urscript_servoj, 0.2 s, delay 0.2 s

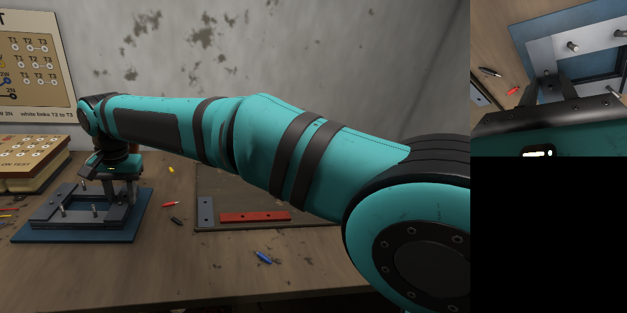R joints -58 25 76 0 79 48, 509 714 52, 1 0 -100, -17 99 0, 40. Camera 53 405 465, 87 6 -48, 11 -99 7
servoj([-1.0123, 0.4346, 1.3267, -0.0065, 1.3719, 0.8410])
rq_move(163)

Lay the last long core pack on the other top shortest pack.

servoj([-1.0111, 0.4342, 1.3287, -0.0062, 1.3717, 0.8397])
rq_move(116)
